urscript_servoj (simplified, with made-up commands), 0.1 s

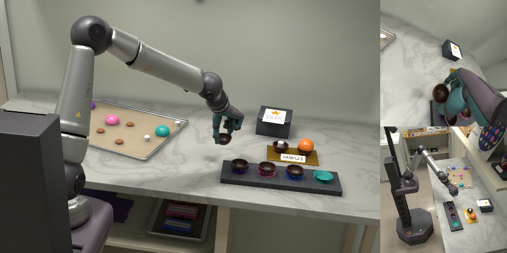R joints 9 33 -47 95 59 35 -53, 493 -356 101, 0 0 -100, 85 -53 0, 31, tips 15 15 124, 15 76 125, 7 45 63, -10 43 55, -22 42 51. Torso joints 615. Base. Camera -783 -416 763, 89 12 -45, 15 -99 4
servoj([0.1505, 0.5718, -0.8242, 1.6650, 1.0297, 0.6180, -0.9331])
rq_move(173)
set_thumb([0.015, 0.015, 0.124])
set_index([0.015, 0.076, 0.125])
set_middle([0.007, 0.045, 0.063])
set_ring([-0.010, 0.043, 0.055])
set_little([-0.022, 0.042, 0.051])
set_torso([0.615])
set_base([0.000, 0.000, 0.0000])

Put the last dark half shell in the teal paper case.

servoj([0.3290, 0.6687, -0.8029, 1.5135, 1.0729, 0.7136, -0.9751])
rq_move(213)
set_thumb([0.016, 0.027, 0.123])
set_index([0.016, 0.064, 0.123])
set_ring([-0.011, 0.044, 0.055])
set_little([-0.021, 0.042, 0.051])
set_base([0.000, 0.000, 0.0003])
